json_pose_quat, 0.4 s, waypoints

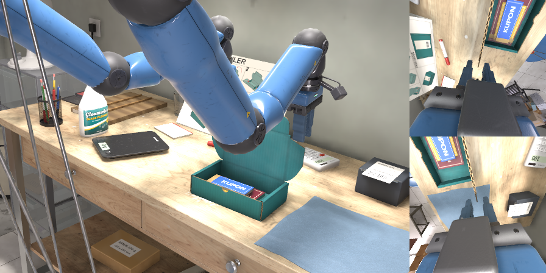R 651 -236 199, 11 -1 -99, 99 -6 11, 26. L 666 14 199, 11 0 -99, -99 6 -11, 26. Base. Camera -372 -591 597, 79 49 -37, 55 -84 5
{"right": {"position": [0.651, -0.236, 0.199], "rotation": [0.039, 0.726, 0.686, 0.037], "gripper": 0.026}, "left": {"position": [0.666, 0.014, 0.199], "rotation": [0.041, -0.685, 0.726, -0.040], "gripper": 0.026}, "base": [0.000, 0.000, 0.000]}

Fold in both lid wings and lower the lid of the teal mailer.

{"right": {"position": [0.650, -0.233, 0.171], "rotation": [0.013, 0.727, 0.686, 0.013]}, "left": {"position": [0.665, 0.015, 0.172], "rotation": [0.013, -0.686, 0.728, -0.012]}}
